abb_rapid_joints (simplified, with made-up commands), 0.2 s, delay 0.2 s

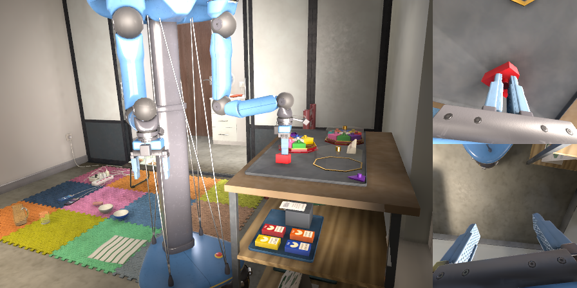R joints 11 -9 119 0 -108 26, 405 -273 918, 0 0 -100, 60 80 0, 94. L joints 27 -9 112 1 -101 -164, 381 348 880, 0 0 -100, 67 -74 0, 13. Torso joints 775. Base. Camera 1386 -583 1268, -84 49 -25, 51 86 -5
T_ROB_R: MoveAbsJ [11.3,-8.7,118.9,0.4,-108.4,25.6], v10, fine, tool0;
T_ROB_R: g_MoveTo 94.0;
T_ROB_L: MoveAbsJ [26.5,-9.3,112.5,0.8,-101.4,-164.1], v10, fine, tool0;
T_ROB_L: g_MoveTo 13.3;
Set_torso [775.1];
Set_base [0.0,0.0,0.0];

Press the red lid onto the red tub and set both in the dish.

T_ROB_L: MoveAbsJ [28.8,-7.6,121.0,1.0,-111.6,-158.9], v200, fine, tool0;
T_ROB_L: g_MoveTo 0.1;
Set_base [0.0,-0.1,0.0];
